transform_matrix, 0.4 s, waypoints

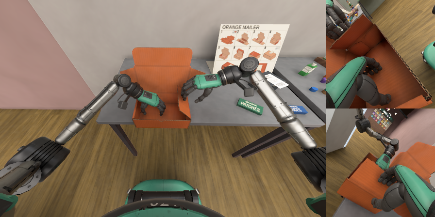R 480 -124 897, 3 34 -94, 0 94 34, 46, tips 15 16 124, 21 75 125, 4 78 125, -12 79 122, -28 81 109. L 475 53 797, 1 0 -100, 1 100 0, 68, tips 15 -5 124, 21 -88 125, 4 -87 125, -13 -88 122, -27 -91 109. Base. Head 0 43. Camera 149 -1 1255, 61 0 -79, 0 -100 0
right matrix: -1.000 0.003 0.028 0.480 0.013 0.939 0.342 -0.124 -0.026 0.343 -0.939 0.897; gripper: 0.046; thumb: 0.015 0.016 0.124; index: 0.021 0.075 0.125; middle: 0.004 0.078 0.125; ring: -0.012 0.079 0.122; little: -0.028 0.081 0.109
left matrix: -1.000 0.014 0.011 0.475 0.014 1.000 -0.005 0.053 -0.011 -0.004 -1.000 0.797; gripper: 0.068; thumb: 0.015 -0.005 0.124; index: 0.021 -0.088 0.125; middle: 0.004 -0.087 0.125; ring: -0.013 -0.088 0.122; little: -0.027 -0.091 0.109
base: 0.000 0.000 0.000
head: 0.001 0.751

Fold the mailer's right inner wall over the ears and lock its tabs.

right matrix: -0.998 0.001 0.061 0.481 0.015 0.975 0.221 -0.111 -0.059 0.221 -0.973 0.881; gripper: 0.049; index: 0.022 0.080 0.126; middle: 0.004 0.079 0.125; little: -0.028 0.080 0.109
left matrix: -1.000 0.014 0.001 0.475 0.014 1.000 0.001 0.055 -0.001 0.001 -1.000 0.785; gripper: 0.066; thumb: 0.015 -0.008 0.125; index: 0.021 -0.087 0.125; little: -0.028 -0.091 0.109
base: 0.000 0.000 0.001
